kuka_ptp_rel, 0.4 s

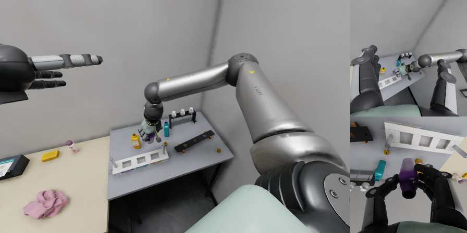R joints 104 37 -113 107 -64 -11 68, 591 -171 1077, 34 3 -94, -1 100 3, 35, tips 0 -27 145, 23 21 146, 0 26 147, -23 24 146. L joints 94 45 -46 127 -65 -8 -126, 515 4 1493, 57 -75 -33, -68 -66 33, 126, tips 0 76 145, 23 -74 147, 0 -74 147, -23 -74 147. Torso joints 877. Base. Camera 128 -43 1611, 64 -39 -66, -52 -86 0

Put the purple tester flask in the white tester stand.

R: PTP_REL {A1 -1.50, A2 -18.58, A3 -4.37, A4 -15.31, A5 4.11, A6 11.20, A7 -36.94}
R: GRIP(19.2)
L: PTP_REL {A1 0.25, A2 -0.07, A3 0.08, A4 -0.21, A5 -0.15, A6 0.21, A7 0.06}
SET_torso({t1 -2.0})
